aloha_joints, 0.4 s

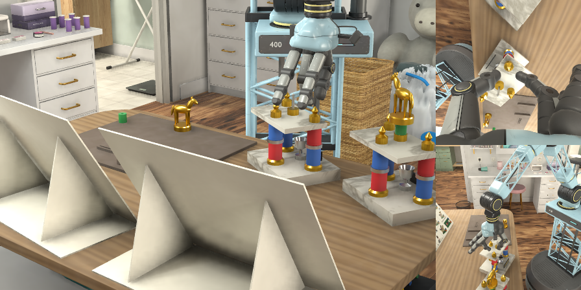R joints 4 33 11 96 -8 52 37, 752 48 210, 0 0 -100, 89 -45 0, 30, tips 0 -28 176, 30 124 157, 0 26 178, -30 125 157. Torso joints 505. Camera 2351 1 659, -94 -10 -34, -10 99 -2
[0.064, 0.580, 0.184, 1.673, -0.133, 0.902, 0.646, 0.20, 0.000, -0.028, 0.176, 0.030, 0.124, 0.157, 0.000, 0.026, 0.178, -0.030, 0.125, 0.157, 0.505]

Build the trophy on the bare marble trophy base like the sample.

[0.068, 0.594, 0.189, 1.677, -0.135, 0.882, 0.624, 0.20, 0.000, -0.028, 0.175, 0.030, 0.124, 0.157, 0.000, 0.025, 0.177, -0.030, 0.124, 0.157, 0.505]
